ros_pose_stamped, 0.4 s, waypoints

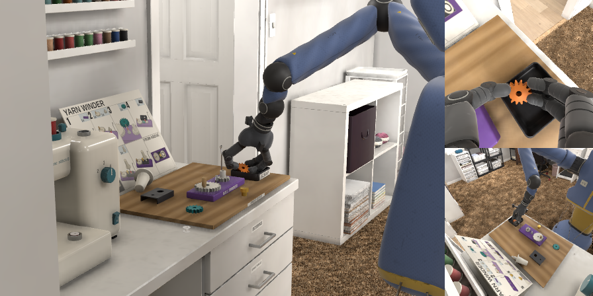R 822 -157 820, 52 -11 -85, -44 -89 -15, 28, tips 0 -26 158, 15 24 159, -15 25 160. Camera -576 1587 1426, 63 -74 -23, -76 -65 0
pose: {position: {x: 0.8224, y: -0.1572, z: 0.8202}, orientation: {x: -0.931, y: 0.239, z: -0.274, w: 0.010}}
gripper: {position: 0.0276}
thumb: {thumb_x: 0.0000, thumb_y: -0.0258, thumb_z: 0.1578}
index: {index_x: 0.0152, index_y: 0.0236, index_z: 0.1593}
middle: {middle_x: -0.0152, middle_y: 0.0251, middle_z: 0.1597}

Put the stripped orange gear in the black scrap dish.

pose: {position: {x: 0.8223, y: -0.1573, z: 0.8120}, orientation: {x: -0.931, y: 0.239, z: -0.274, w: 0.010}}
gripper: {position: 0.0124}
thumb: {thumb_x: 0.0000, thumb_y: -0.0234, thumb_z: 0.1569}
index: {index_x: 0.0152, index_y: 0.0229, index_z: 0.1595}
middle: {middle_x: -0.0152, middle_y: 0.0218, middle_z: 0.1587}
